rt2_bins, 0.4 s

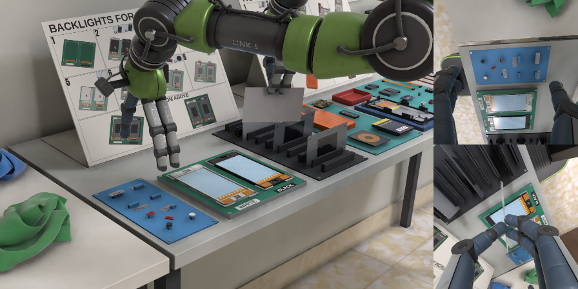R 433 4 971, -7 12 -99, -89 43 11, 0, tips 0 -7 145, 12 7 146, -12 6 146. L 431 319 934, -1 0 -100, 99 -15 -1, 126, tips 0 75 145, 12 -74 147, -12 -74 147. Base. Camera -379 924 1366, 67 -63 -39, -68 -73 3

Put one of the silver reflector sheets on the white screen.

0 128 175 126 138 142 75 255 128 128 128 128 128 128 128 128 128 128 128 128 128 128 128 0 128 128 128 128 128 128 128 128 128 128 128 128
